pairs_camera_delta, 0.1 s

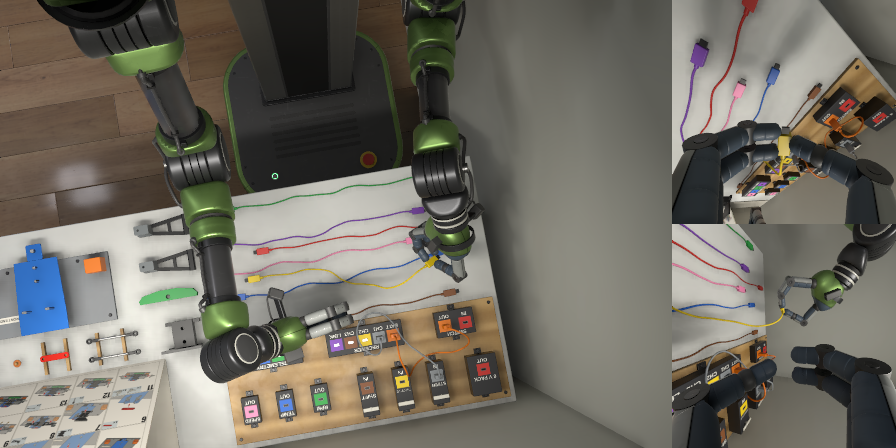R 22 156 1239, 91 -29 28, 23 -20 -95, 13, tips 0 -16 129, 12 15 131, -12 15 131. L 180 69 1302, -12 44 89, 61 74 -28, 8, tips 0 13 129, 12 -12 130, -12 -12 130. Base. Camera 1401, 0 -8 -100

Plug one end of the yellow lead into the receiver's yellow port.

R: position x=+5 y=-1 z=+2 grip=+1 thumb thumb_x=+0 thumb_y=+0 thumb_z=+0 index index_x=+0 index_y=+0 index_z=+0 middle middle_x=+0 middle_y=+0 middle_z=+0 | L: position x=-38 y=+24 z=-13 rotation rx=-9.4 ry=-5.0 rz=-6.2 grip=-8 thumb thumb_x=+0 thumb_y=-4 thumb_z=-2 index index_x=+0 index_y=+4 index_z=-2 middle middle_x=+0 middle_y=+4 middle_z=-2 | base forward=+0 left=+0 turn_left=+0.0
